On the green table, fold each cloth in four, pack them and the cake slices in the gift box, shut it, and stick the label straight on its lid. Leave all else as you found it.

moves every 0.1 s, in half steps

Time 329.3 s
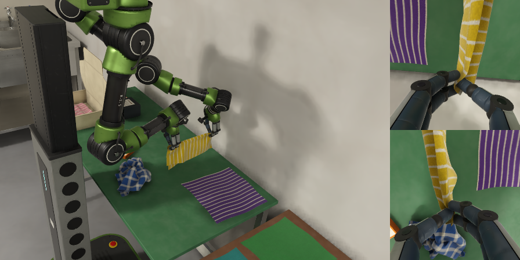C531 R495725580512599508560499420000t500488643i512498645m488500644e440674499 L541725614510599509440499580000t500511644i512499647m488501645e463643600

hold
hold
hold
hold
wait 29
R496506501 L497504506497500497500
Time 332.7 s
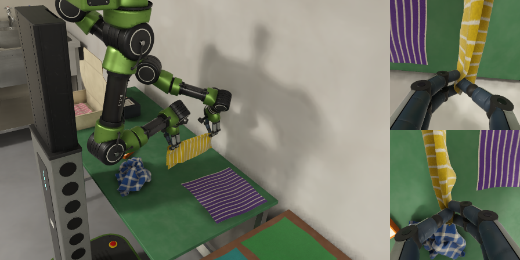C531 R495725580512599508560499420000t500488643i512498645m488500644e440674499 L541725614510599509440499580000t500511644i512499647m488501645e464643600

R494514505497500500500 L495512507494500497500
R491526511494500500500 L492524512492502497500
R488532516492502500500 L489530518489502497500
R484536520487502498500 L486536523486500497500
R481536523485502498500 L483534526483500496500
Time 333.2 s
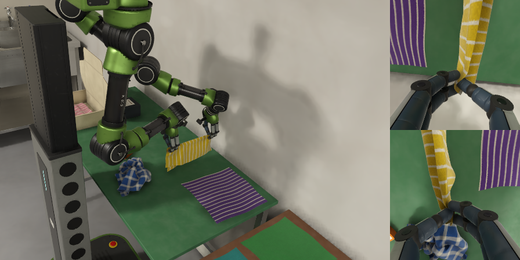C531 R494730582512599503559496419000t500488643i512498645m488500644e443675500 L540730617512599503441505581000t500511644i512499647m488501645e462645603

R478534526485500498500 L479534527483500496500
R475530529485500498500 L477530529485502495500
R473530530485500498500 L476530530485500495500
R473530530486500497500 L476530530485500495500
R475532529486500497500 L477530532486500494500
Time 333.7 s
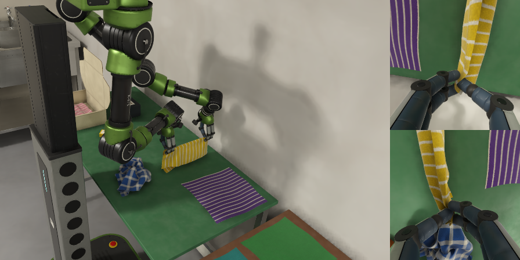C531 R490736588514599493558486420000t500488643i512498645m488500644e449676504 L536736621514599492442515580000t500511644i512499647m488501645e457651609

R475532529487500495500 L477530532486502494500
R475532529487500495500 L476532530487502495500
R475530529487500495500 L476530530489500494500
R475530529487500495500 L476530530489500494500
R475530529489500497500 L477530532489500494500
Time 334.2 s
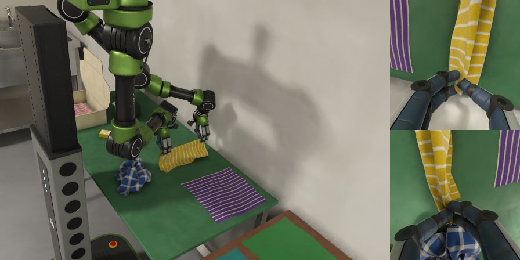C531 R486744594518597483557475422000t500488643i512498645m488500644e454677510 L532744628518597482443525578000t500511644i512499647m488501645e451655613

R475530529490500495500 L477528529489500494500
R475530529490500495500 L477528529490500495500
R475530529490500495500 L477528529490500495500
R473530527490500495500 L477530529490502495500
R476530527492502497500 L476530530492502494500
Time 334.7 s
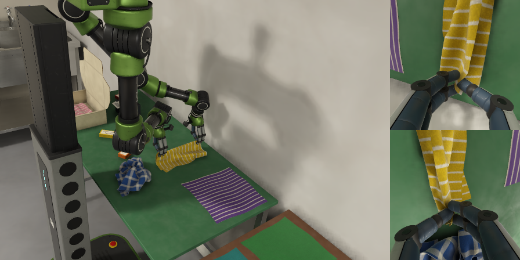C531 R481750600521595475556468424000t500488643i512498645m488500644e457677518 L527750634521594475444533576000t500511644i512499647m488501645e448657618

R476530527492500497500 L476530530492500494500
R475530529492500497500 L476528530492500494500
R473528530490500495500 L476526530490500495500
R472526531490500495500 L476524530490500495500
R472522531490500495500 L476520533490500495500
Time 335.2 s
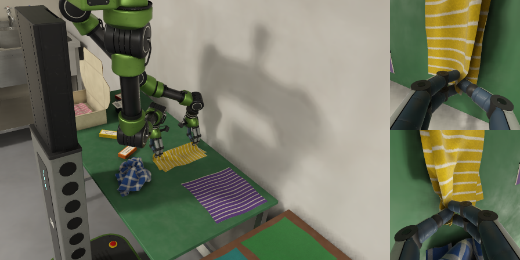C531 R476756607524592469554461426000t500488643i512498645m488500644e458677528 L523757640524592468446540574000t500511644i512499647m488501645e445658622

R476514527492500497500 L477514529493500495500
R479508522 L481508523496500496500
R485504511496500498500 L490502512
L494498505499500499500
hold
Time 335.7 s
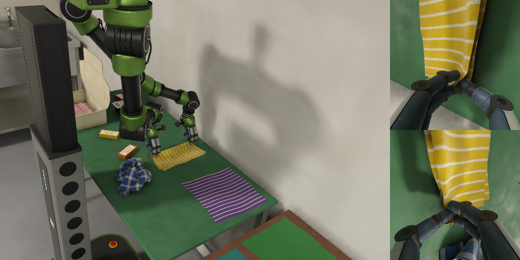C531 R473758611526590465553456428000t500489643i512498645m488500644e458676535 L519759645527590465447544572000t500511644i512499647m488501645e443659625

hold
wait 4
L500498497
hold
hold
hold
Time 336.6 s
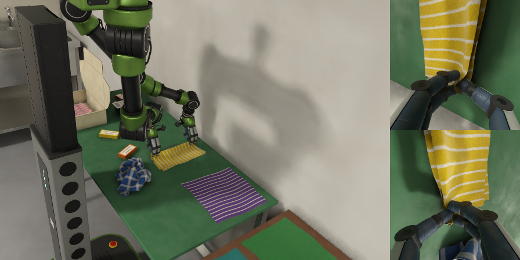C531 R473758611526590465553456428000t500488643i512498645m488500644e458676535 L519759645526590464446545572000t500511644i512499647m488501645e443659625

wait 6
Rt500519490i500485490m500486492 Lt500477488i500519489m500515491
Rt500507497i500501497m500501498 Lt500491495i500503495m500499497
Rt500492502i500514500m500517502 Lt500508500i500484499m500481501
Rt500486503i500520501m500523502 Lt500514502i500480500m500476502
Rt500484503i500526502m500522502 Lt500517503i500477501m500475502
Rt500491502i500517502m500512501 Lt500510502i500487501m500487501
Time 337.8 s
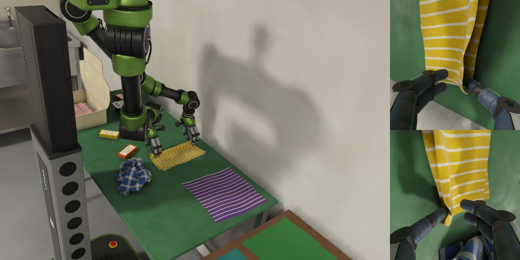C531 R473759611526590465554456428028t500476645i512520646m488522646e458676535 L520759645527590464447544572029t500524645i512478646m488478646e443659625

Ri500508501 Lt500503500m500495500
hold
Lm500501500
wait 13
R499486499t500494500i500506500m500506500 L491484508t500507500i500494500m500493500
R501470499 L482466522
R503446497 L469444537
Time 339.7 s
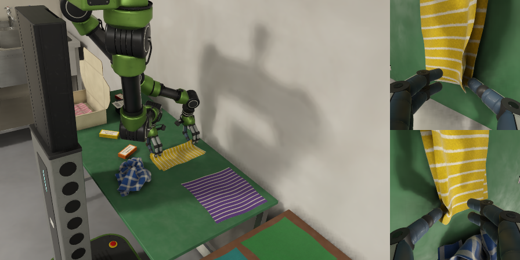C531 R473757611526590465554456428041t500470646i512528647m488528647e458676535 L519757646526590464447544572041t500530645i512472647m488472647e441661625

R507430496501498499500 L460428548500502500500t500502500
R514426495503486494500 L460430545500506497500
R526432493508472490500 L464438538500510497500
R540440488509462486500 L468448527502514496500
R555444483509456483500 L468452521502516496500
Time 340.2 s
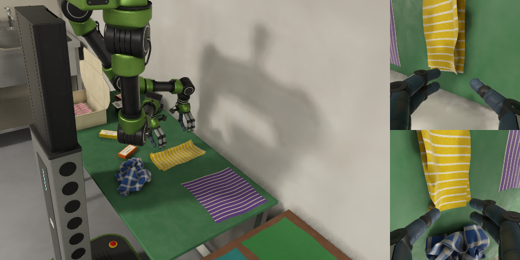C531 R477743610534590472561457433045t500468646i512530647m488530647e458677528 L511744655526589463451545574045t500532645i512470647m488469646e430667625

R560450480509456483500 L468458516502516496500
R562456479509456483500 L470462514500516497500
R556466478508456482500 L473468512500516497500
R551472478508454482500 L474472510502516496500
R548476478507454480500 L474478507502516496500
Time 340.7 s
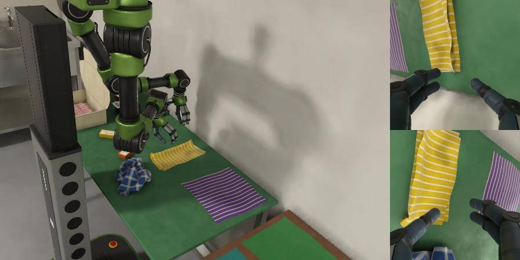C531 R490734607550586493574452453045t500468646i512530647m488530647e457677518 L505736658524589461461546580045t500532645i512470647m488469646e423670624

R548478478507454480500 L474480507502516496500
R548482475507456480500 L476480506502516496500
R548484475508456482500 L476482503502516496500
R548486475508456482500 L477482502503516497500
R548488478507456480500 L479484500503516497500
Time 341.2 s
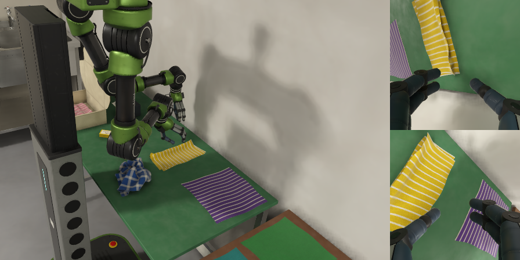C531 R500730603559579513579445473045t500468646i512530647m488530647e453677508 L500733660523589460471546584045t500532645i512470647m488469646e419672622

R546490479505456479500 L480484499503516497500
R543492482505456479500 L482484498502516496500
R542492483505456479500 L483484499502516496500
R542494483504456478500 L482484498503516497500
R542494483504456478500 L483484496503516497500
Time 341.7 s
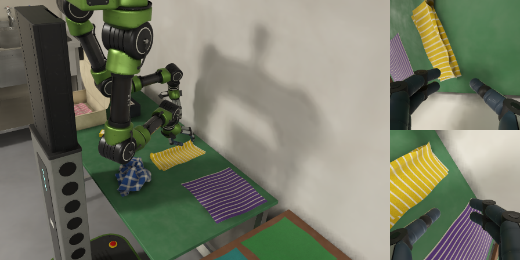C531 R510728600562569537576435496045t500468646i512530647m488530647e448676502 L497729660520589459482545588045t500532645i512470647m488469646e415673621

R542494483504456478500 L483484496503516497500
R539494486502456479500 L485486495502516496500
R537494488504456478500 L486488494503516494500
R533494486502456479500 L488490492504516496500
R532494484501456477500 L488490492504516496500
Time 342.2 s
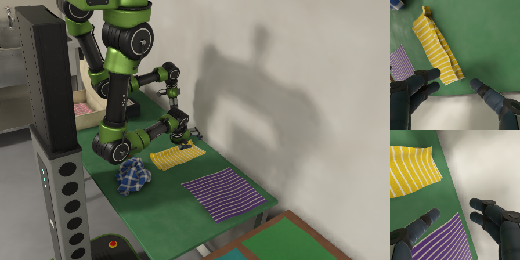C531 R520727597555558560560422519045t500468646i512530647m488530647e443675501 L493727659517589459495543590045t500532645i512470647m488469646e412674619

R530492486500456476500 L489490491503516497500
R530492486500458476500 L488490490503516497500
R529492487500458476500 L488492490503516497500
R526494487500458476500 L486492491504516496500
R522494488500458476500 L486492491504516496500
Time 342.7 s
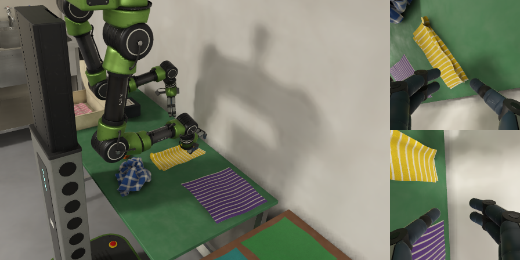C531 R525725595544550575540415534045t500468646i512530647m488530647e442676505 L491725657514590459506540591045t500532645i512470647m488469646e409675617

R517494489500458476500 L486492491504516496500
R513492494498458474500 L489494491506514497500
R507494496497458476500 L491494490506514497500
R503494497495458474500 L492494491506514497500
R502496496494458476500 L491494490504516496500
